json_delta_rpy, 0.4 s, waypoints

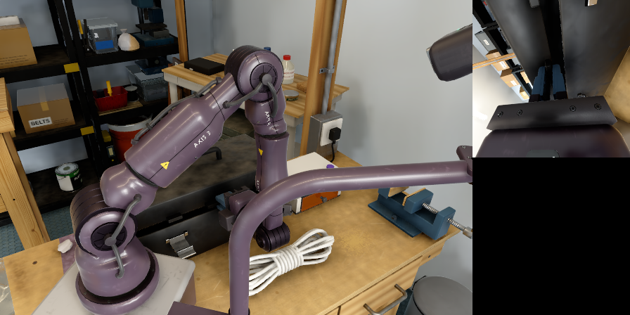R 273 -103 154, 69 69 -23, -16 -17 -97, 9. Camera -333 -285 661, 82 21 -53, 25 -97 0

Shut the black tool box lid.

{"arm": {"position": {"x": -0.8, "y": -1.0, "z": -19.2}, "rotation": {"roll": 2.5, "pitch": -2.4, "yaw": 0.4}, "grip": 0.28}}
